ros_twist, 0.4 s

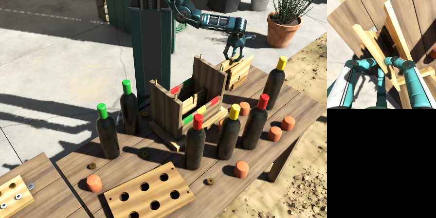R 90 456 141, 0 0 -100, 97 -26 0, 18, tips 0 -19 152, 14 8 152, -14 8 152. Base. Camera 1359 162 1037, -69 -4 -72, -6 100 0

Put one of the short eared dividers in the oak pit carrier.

twist: {linear: {x: 0.000, y: 0.000, z: 0.000}, angular: {x: 0.00, y: 0.00, z: 0.00}}
gripper: {position: 0.000}
thumb: {thumb_x: 0.000, thumb_y: 0.013, thumb_z: 0.000}
index: {index_x: -0.008, index_y: -0.003, index_z: 0.000}
middle: {middle_x: 0.011, middle_y: -0.009, middle_z: 0.001}
cmd_vel: {linear: {x: 0.000, y: 0.000}, angular: {z: 0.000}}
